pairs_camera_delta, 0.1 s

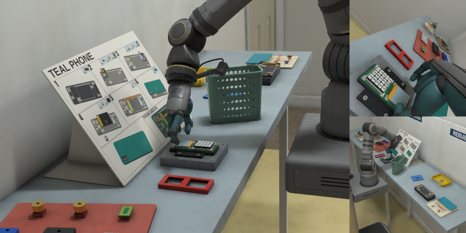R 16 48 1040, 9 94 33, -36 34 -87, 31, tips 13 9 91, 13 69 91, 5 37 62. Base. Camera 440, -7 -94 -34

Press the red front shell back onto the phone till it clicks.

position x=-1 y=+10 z=-49 rotation rx=+0.7 ry=-0.3 rz=+0.5 grip=+2 thumb thumb_x=+0 thumb_y=-1 thumb_z=+0 index index_x=+0 index_y=+1 index_z=+0 middle middle_x=+0 middle_y=+0 middle_z=+0 | base forward=+0 left=+0 turn_left=+0.0
